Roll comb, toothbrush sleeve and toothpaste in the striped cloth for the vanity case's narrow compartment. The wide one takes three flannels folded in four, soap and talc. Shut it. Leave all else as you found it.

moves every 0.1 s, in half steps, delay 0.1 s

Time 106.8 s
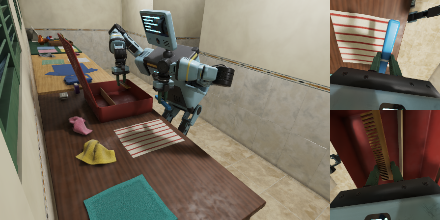C527 R432621577500600500420500440032e411541649 L506619507499600500589501545023e579569490

B503525516
B502522514
B502520513
B502518511
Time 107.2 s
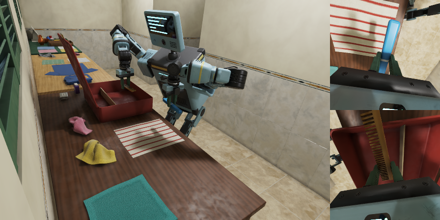C527 R442621564500600500423500437032e418541635 L519619498499600500587500549023e594569484

B502515509
B501512508
B501509506
B501506504
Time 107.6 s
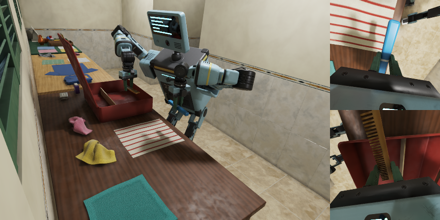C527 R448621557500600500424500435032e422541626 L527619493499600500586500552023e602569481

hold
hold
hold
hold
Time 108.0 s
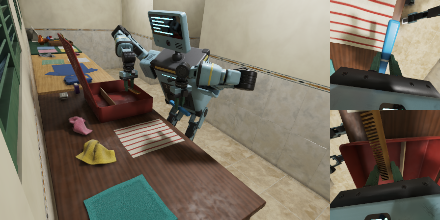C527 R448621556500600500425500434032e423541624 L528619492499600500585500552023e604569480

hold
hold
hold
R494498502
